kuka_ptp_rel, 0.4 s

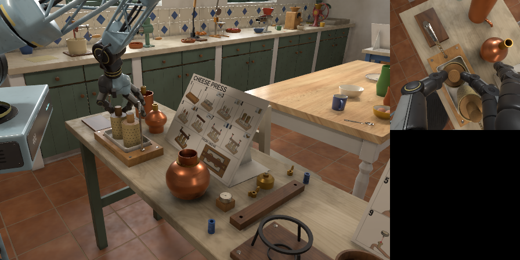R joints 6 58 65 135 72 -33 -33, 370 458 153, 5 44 -90, 99 -12 -1, 26, tips 0 -28 175, 30 95 176, 0 21 178, -30 95 176. Torso joints 585. Camera 336 -713 580, 26 87 -42, 96 -28 0

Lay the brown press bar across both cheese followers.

PTP_REL {A1 1.66, A2 -3.16, A3 2.00, A4 0.15, A5 5.68, A6 1.48, A7 -3.86}
GRIP(55.1)
SET_thumb({thumb_x 0.0, thumb_y -14.0, thumb_z 0.1})
SET_index({index_x 0.0, index_y 22.9, index_z -13.2})
SET_middle({middle_x 0.0, middle_y 16.3, middle_z 0.0})
SET_ring({ring_x 0.0, ring_y 19.9, ring_z -11.4})
SET_torso({t1 0.9})
